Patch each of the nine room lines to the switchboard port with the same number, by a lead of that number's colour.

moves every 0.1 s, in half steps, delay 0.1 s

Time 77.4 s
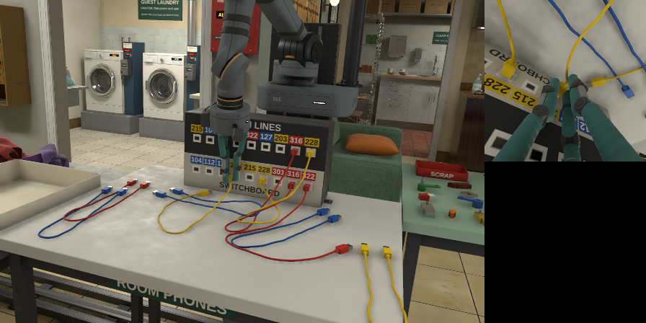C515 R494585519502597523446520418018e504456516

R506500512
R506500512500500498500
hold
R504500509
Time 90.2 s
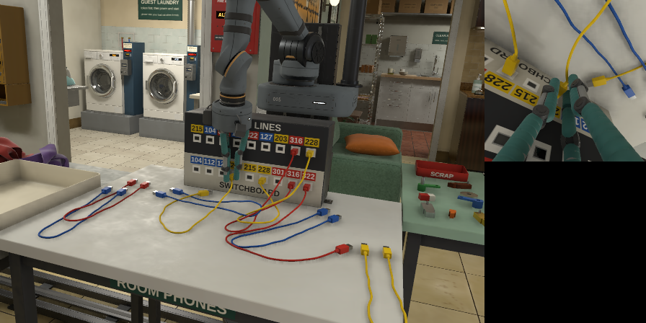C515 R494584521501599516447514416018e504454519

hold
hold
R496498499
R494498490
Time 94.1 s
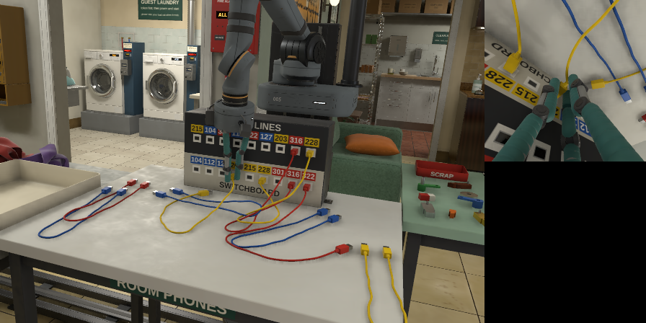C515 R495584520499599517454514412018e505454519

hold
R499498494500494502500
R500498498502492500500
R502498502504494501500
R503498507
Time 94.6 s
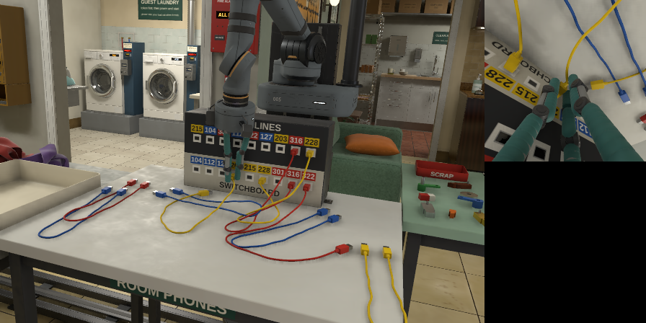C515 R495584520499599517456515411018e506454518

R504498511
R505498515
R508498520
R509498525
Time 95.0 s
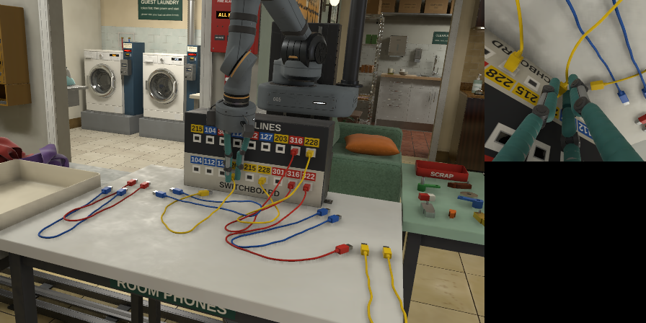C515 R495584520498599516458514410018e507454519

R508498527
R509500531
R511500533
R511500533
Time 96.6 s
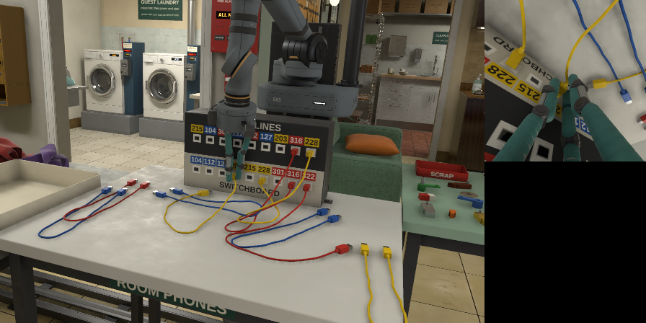C515 R496584522498598517458515411018e506454519

R498498498
R497498493
hold
hold
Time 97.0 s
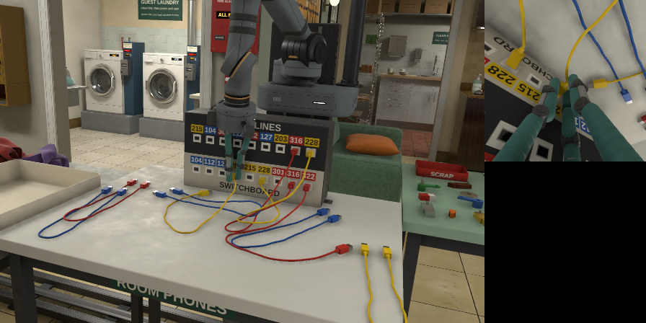C515 R496584522499598518458516411018e506454518

hold
hold
hold
R500500500500500500500
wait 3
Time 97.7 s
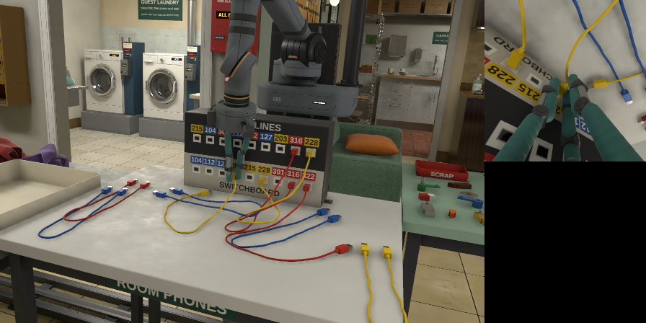C515 R496584522499598519458516411018e506454518

R500500500500500500510
R500500500500500500508
hold
hold
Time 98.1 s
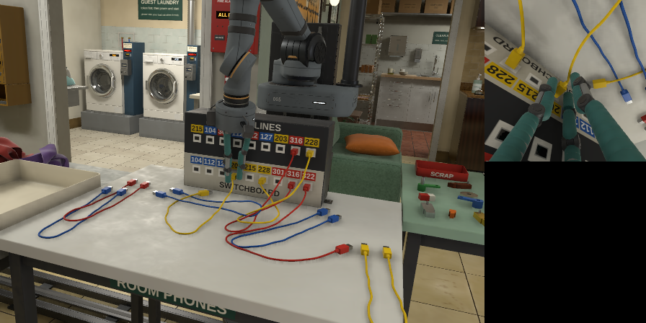C515 R495584522499598519458516411026e506454518

hold
hold
hold
R498498498
R491482484500500502500
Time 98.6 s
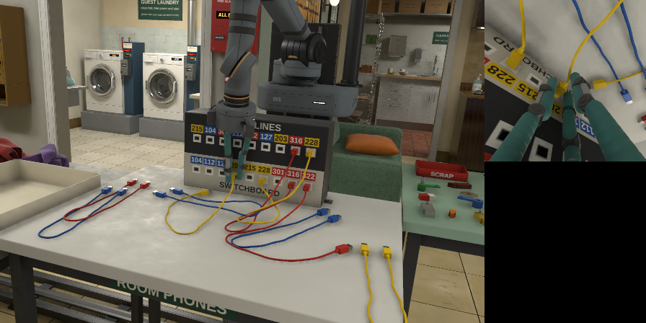C515 R495584522499598519458516411026e506454518

R478464472
R451462481
R423472495500502498504
R406484509498504498500
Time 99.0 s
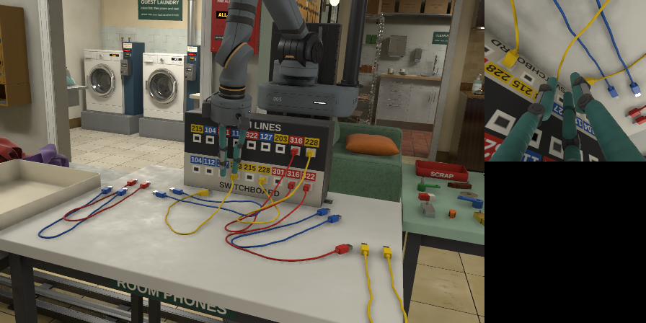C515 R488577518498598519457516411026e503450522

R401494519498506498500
R401498523500508500500
R401498523500510500500
R401500523498510500500
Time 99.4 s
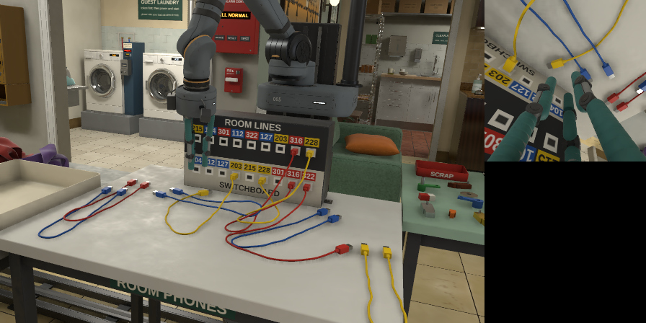C515 R468576521500598518454516413030e491452526

R398502524498510500500
R400504524500510500500
R403510521500510500500
R407520520500508500500
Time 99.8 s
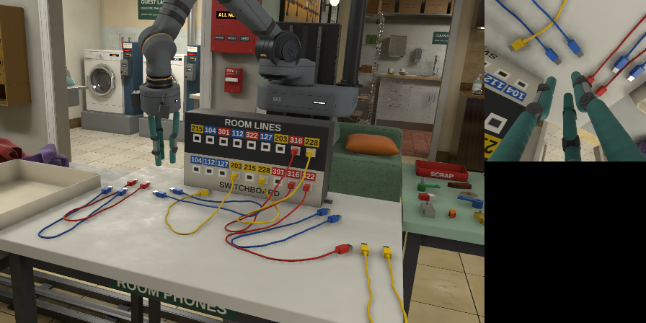C515 R444576527503598518446517417030e472459534

R414528519498506500500
R427530516498506502500
R442528511500504502500
R457524507
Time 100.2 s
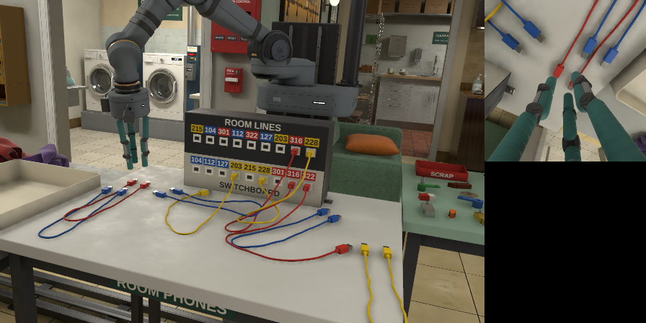C515 R426582531505598517442517420030e460470537

R471518502
R485510501
hold
hold
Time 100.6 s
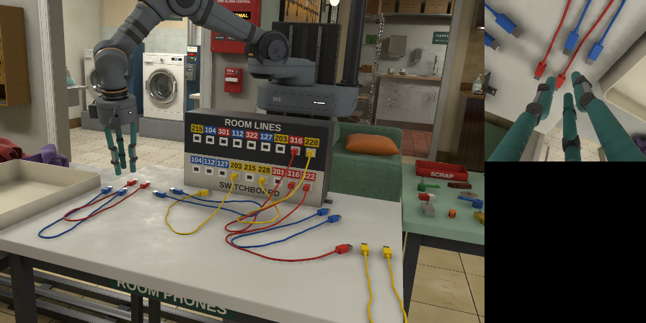C515 R421586532505598518442517420030e457473538

hold
R501508504
R502518511
R504524511500502500500
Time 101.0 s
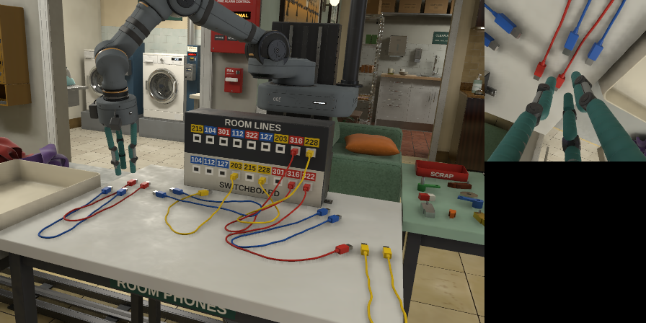C515 R421587533504598518442517420030e457474538

R502524509
R503524507
R501522504
R501518504
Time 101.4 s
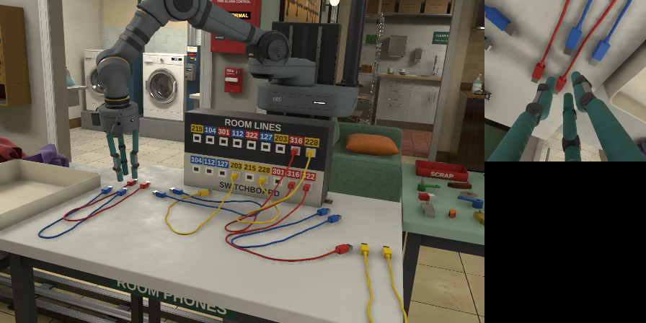C515 R422592534504598517441517421030e456476538

R500514502500500500500
R500512500
R500510500
hold
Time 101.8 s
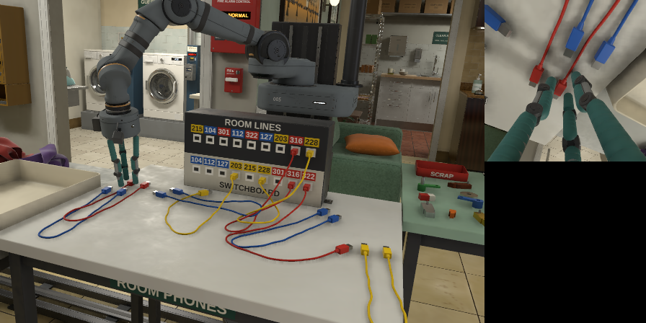C515 R422595535505598518441517421030e455479538

R498500500500500500480
R500500500500496500500
R502500500500492500500
hold
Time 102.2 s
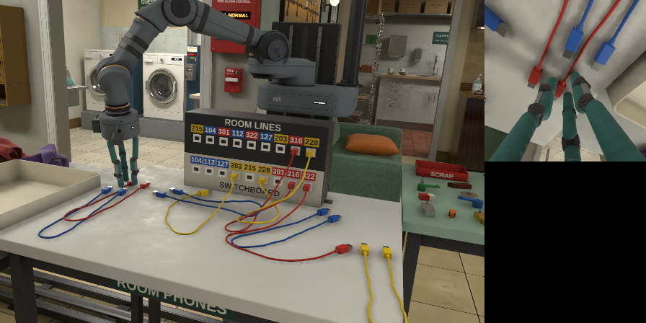C515 R422596535505598518442517420023e455479538

hold
hold
hold
hold
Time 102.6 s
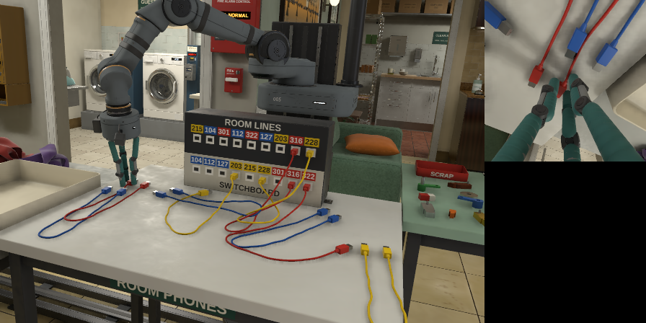C515 R422596535504598518444517419019e455479538

hold
hold
R509482488
R520464474
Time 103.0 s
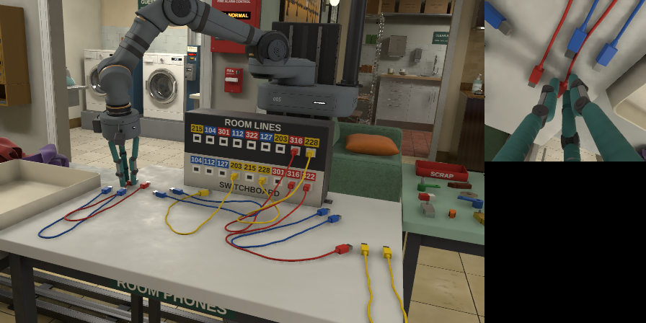C515 R422596535504598518444517419019e455479538

R541456454
R558458435500498498500
R564462424
R566466425501498496500
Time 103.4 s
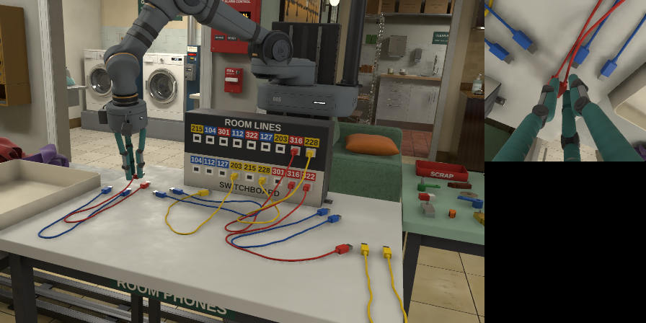C515 R432586523504598517445517418019e466470529

R569468430
R576470435500498498500
R587476444500498498500
R594482456501496496500
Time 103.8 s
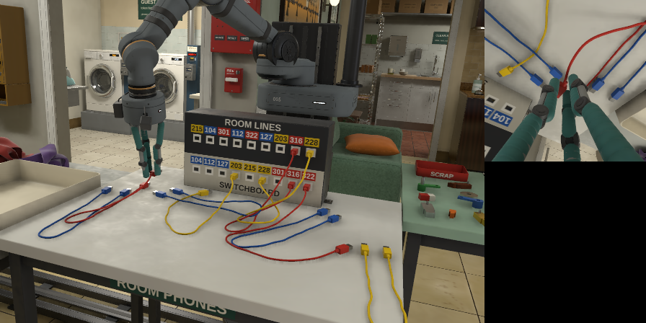C515 R448579508505598518446518418019e479465521

R600486467
R602490476501498496500
R604494483
R605496487500498498500
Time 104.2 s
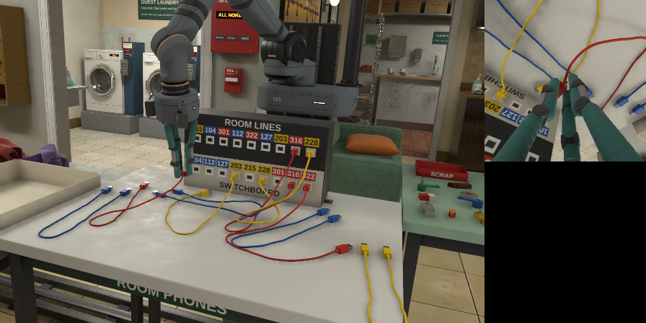C515 R467576501506598518448519417019e490460517

R604496495500498498500
R606496502501498496500
R604496511
R604500520
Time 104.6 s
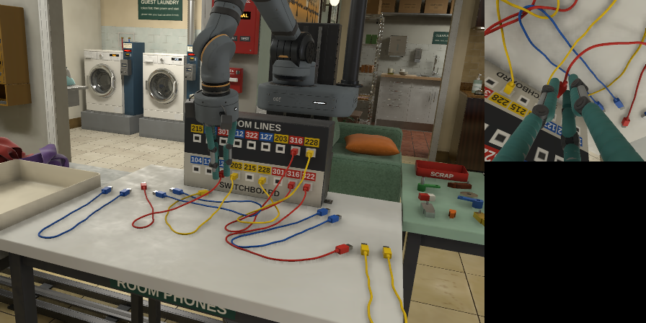C515 R493576500507598519450520416019e509453513

R599506523
R594512519502498498500
R575524513
R552532506
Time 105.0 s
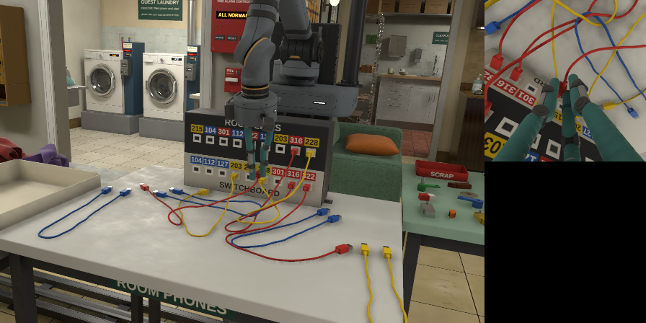C515 R515577504507598519451520415019e521452511

R529532507
R518526510
R508512508
hold
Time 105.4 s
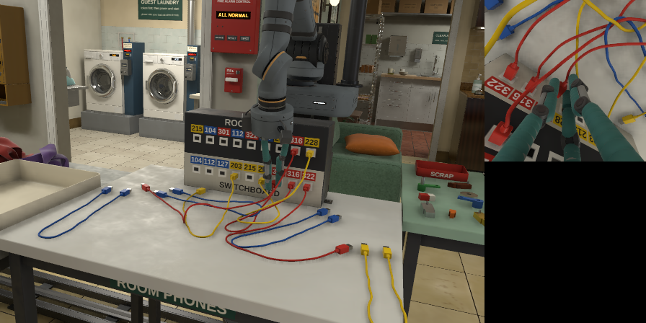C515 R521583505507598520451521416019e523455508

R500500500
hold
hold
hold
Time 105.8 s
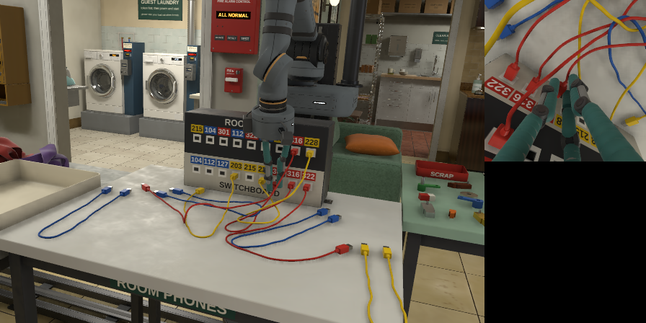C515 R521584506508598520451521415019e523455508

hold
hold
R502500502
R503500507
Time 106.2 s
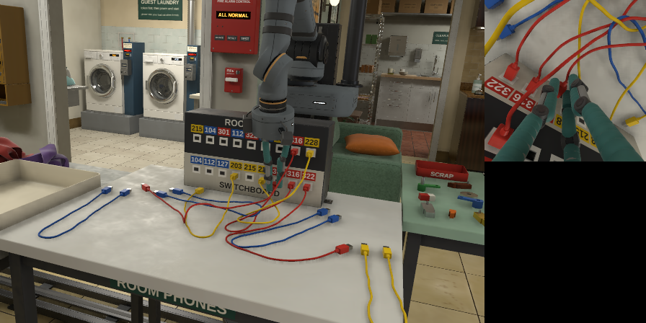C515 R521584506508598520451521415019e523455508

R502500511500500502500
R502500511
R502500509
R502502509500498500500
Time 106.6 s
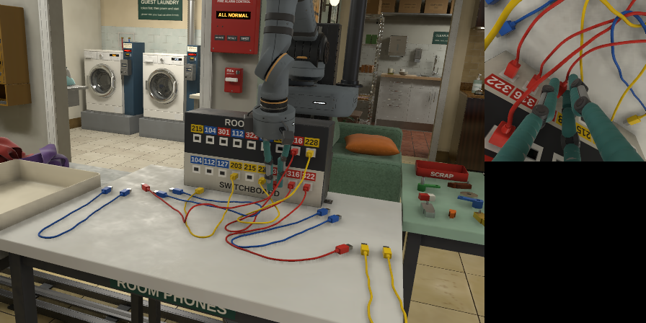C515 R522584508507598519451520415019e524455508

R504502509
R506500510500498500500
R506500512500496500500
R505500513
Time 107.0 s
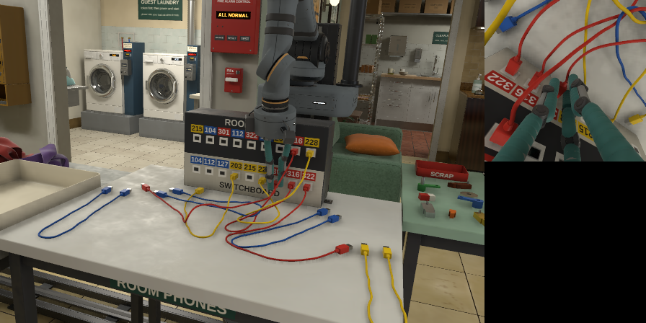C515 R522584509506598519452519415019e524454509

R507500516
R507500516502500498500
R508500520
R507500522
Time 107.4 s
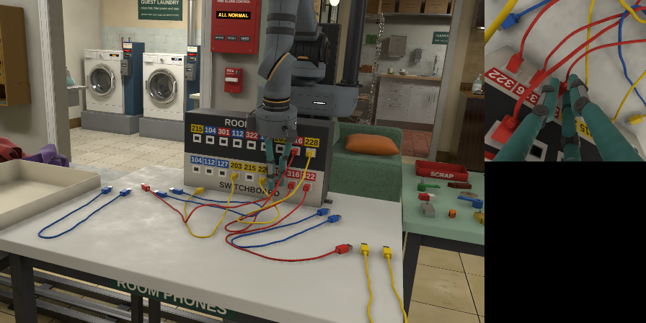C515 R523584510506598518453518414018e524454509

R509500525
R510500529
R511502531
R512502529
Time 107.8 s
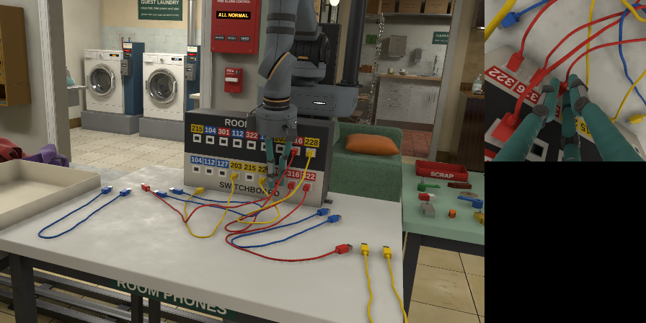C515 R523584511506598517453517414018e524453510

R512502527
R512502529
R513502534
R514502536
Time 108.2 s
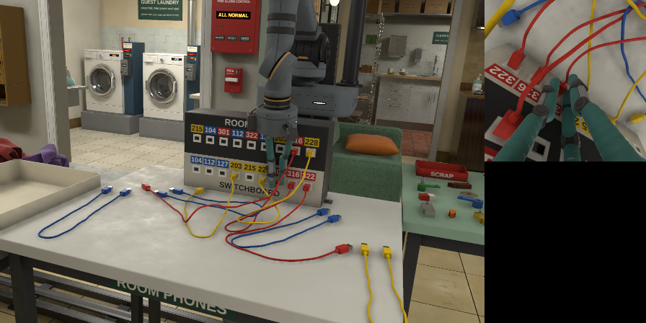C515 R523584511505599516453516413018e524453511

R516502538
R515502540
R517502543
R518502547
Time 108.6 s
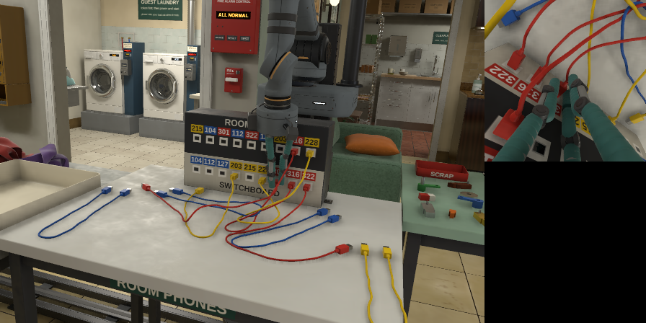C515 R523584511505599515453515413018e525452511

R520502550
R501496506500500500500
hold
hold
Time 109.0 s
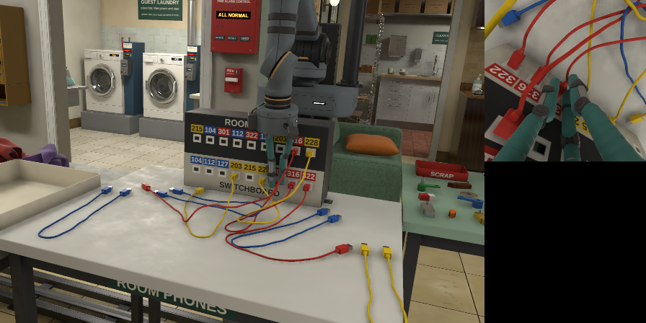C515 R523584511505599514453515413018e525452511

R503498507
hold
hold
R500498500
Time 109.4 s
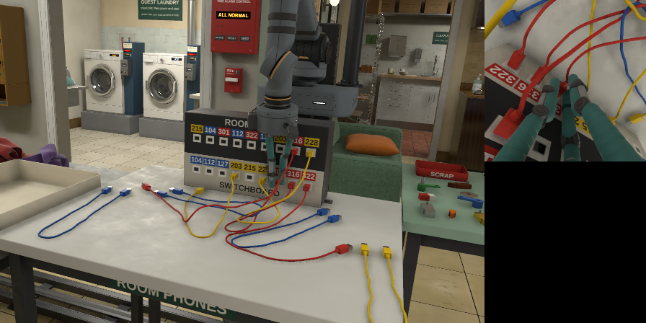C515 R523584511505599514453514413018e525452511

R497498493
hold
hold
hold
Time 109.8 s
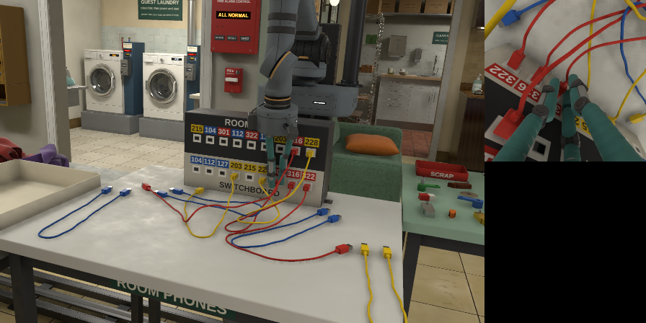C515 R523584511505599515453515413018e524453511

hold
R500500500500500500500
hold
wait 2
R500500500500500500510
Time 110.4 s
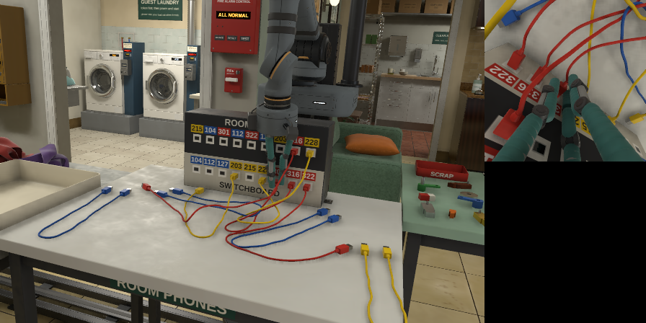C515 R523584511505599515453515413018e525453511

R500500500500500500506
hold
hold
hold
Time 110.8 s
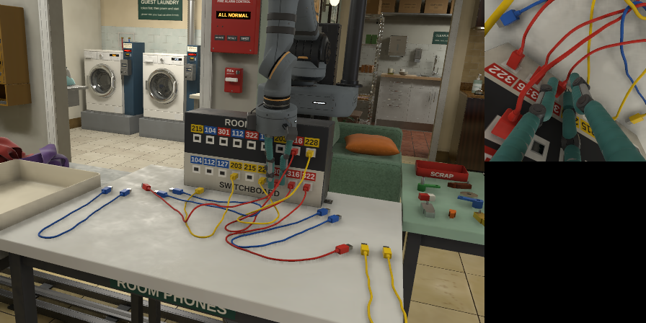C515 R523584511505599515453515413024e524453511

hold
R495482485
R488466471498500502500
R477466474
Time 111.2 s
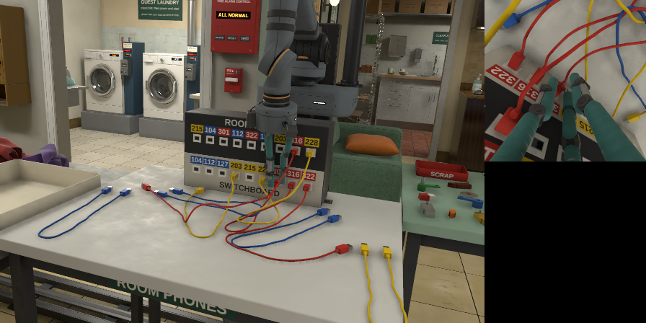C515 R522580508505599514453515413024e525450513

R462474487500502500506
R437486506500504500500
R415494522500508502500
R405498530500514502500
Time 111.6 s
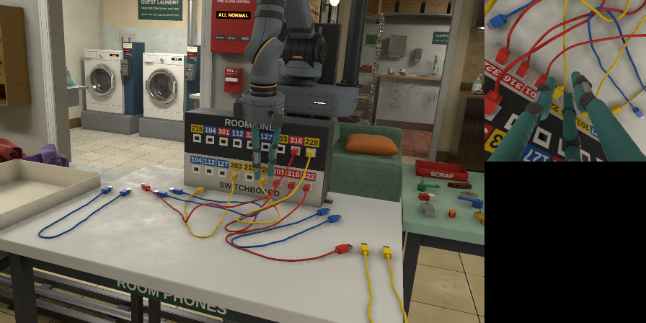C515 R512576508505599514451514414030e520448516

R403498531500516502500
R405500532500514502500
R406502534499514504500
R410510533499514504500
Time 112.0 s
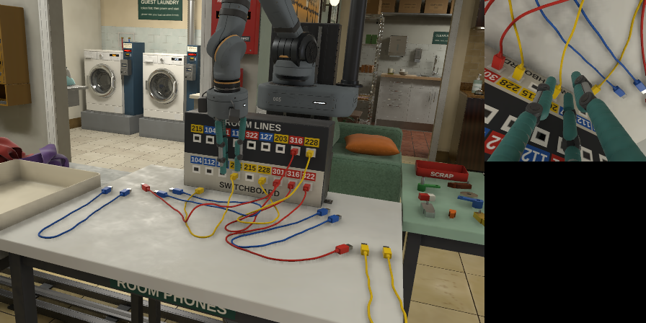C515 R490576515505599513442513420030e504449522

R417518530502514502500
R433528526502510502500
R454536520500506502500
R475534513
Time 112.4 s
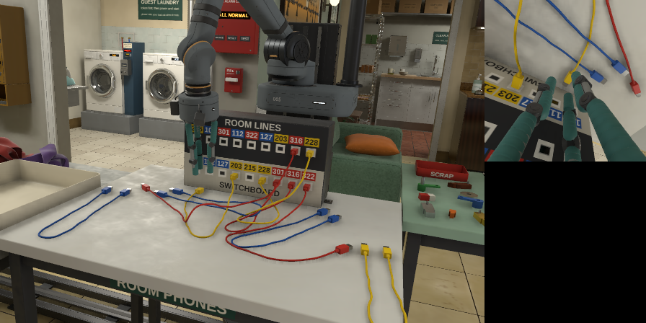C515 R474581522505599512435513425030e490453527

R488526508
R495514503
hold
hold
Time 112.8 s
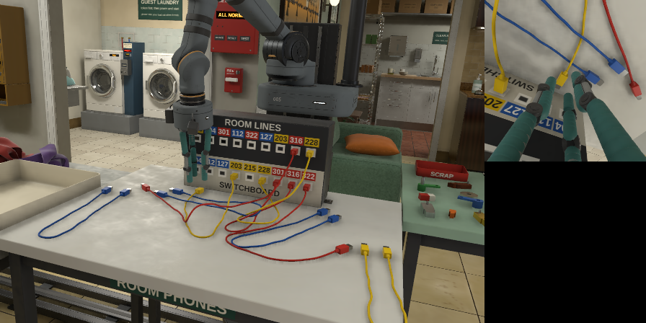C515 R471586523505599512434512426030e484457526

R501508506502502502500
R502518511502506502500
R504524511502508500500
R504524509502508500500
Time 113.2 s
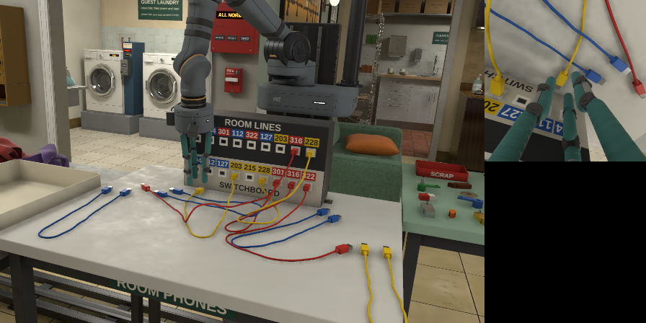C515 R472589525505599513431513428030e483460526

R501522506
R501522504500502502500
R499518504
R500514502
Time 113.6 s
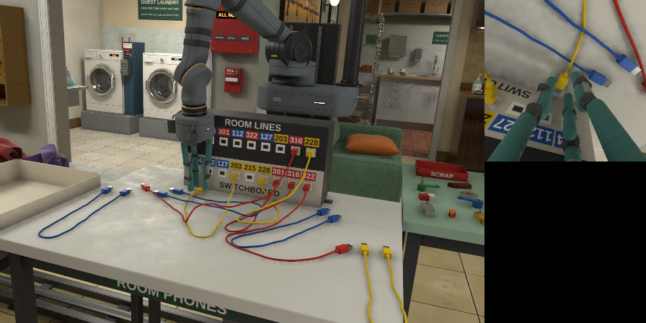C515 R472594526504599513429512430030e481464525

R500512500
R500510498
R497504495
R496500491
